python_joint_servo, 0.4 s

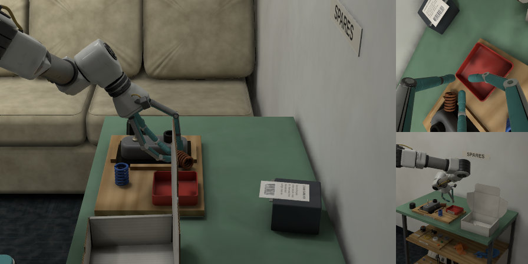R joints 76 50 -117 112 24 -54 -86, 627 -200 125, 57 1 -82, -82 0 -57, 29, tips 0 -21 199, 18 10 199, -18 11 200. Torso joints 489. Base. Camera 557 -1605 862, 9 90 -44, 100 -9 1
arm.servo_j([1.334, 0.870, -2.047, 1.948, 0.411, -0.947, -1.501])
arm.gripper.move(0.029)
arm.move_thumb(0.000, -0.021, 0.199)
arm.move_index(0.018, 0.010, 0.199)
arm.move_middle(-0.018, 0.011, 0.200)
torso.move(0.489)
base.move(0.000, 0.000, 0.000)

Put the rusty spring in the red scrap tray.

arm.servo_j([1.349, 0.850, -2.023, 1.928, 0.524, -0.939, -1.485])
arm.gripper.move(0.041)
arm.move_thumb(0.000, -0.029, 0.199)
arm.move_index(0.025, 0.015, 0.199)
arm.move_middle(-0.025, 0.015, 0.200)
